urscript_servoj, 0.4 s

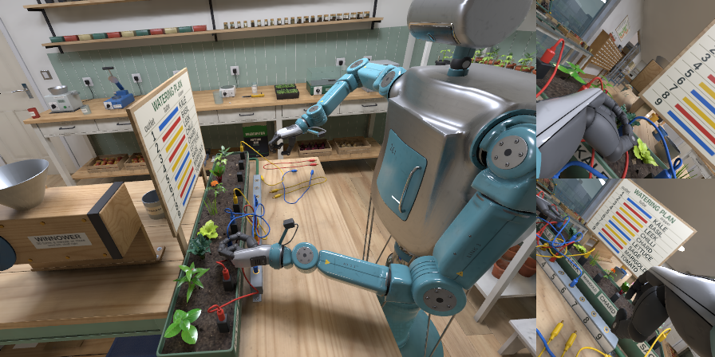R joints 37 91 -63 128 -7 -22 88, 444 -330 172, 43 14 -89, 85 26 45, 12, tips 18 28 106, 17 66 108, 6 43 74. L joints 18 8 -24 84 -49 -12 149, 610 88 139, 65 -76 -5, -76 -65 0, 0, tips 19 -38 106, 19 -53 108, 7 -44 63. Torso joints 381. Base. Camera 474 597 652, 1 -84 -54, -100 3 -7
servoj([0.6488, 1.5843, -1.0955, 2.2285, -0.1201, -0.3772, 1.5430]) # right
rq_move(224) # right
set_thumb([0.018, 0.028, 0.106]) # right
set_index([0.017, 0.066, 0.108]) # right
set_middle([0.006, 0.043, 0.074]) # right
servoj([0.3133, 0.1317, -0.4120, 1.4622, -0.8519, -0.2052, 2.6027]) # left
rq_move(255) # left
set_thumb([0.019, -0.038, 0.106]) # left
set_index([0.019, -0.053, 0.108]) # left
set_middle([0.007, -0.044, 0.063]) # left
set_torso([0.381])
set_base([0.000, 0.000, 0.0000])

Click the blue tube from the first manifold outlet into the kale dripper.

servoj([0.6491, 1.5856, -1.0955, 2.2298, -0.1209, -0.3776, 1.5439]) # right
set_middle([0.006, 0.043, 0.075]) # right
servoj([0.3155, 0.1469, -0.4301, 1.4808, -0.8235, -0.2306, 2.5936]) # left
set_thumb([0.020, -0.055, 0.095]) # left
set_index([0.023, -0.036, 0.097]) # left
set_middle([0.007, -0.045, 0.062]) # left
set_base([0.000, 0.000, 0.0002])
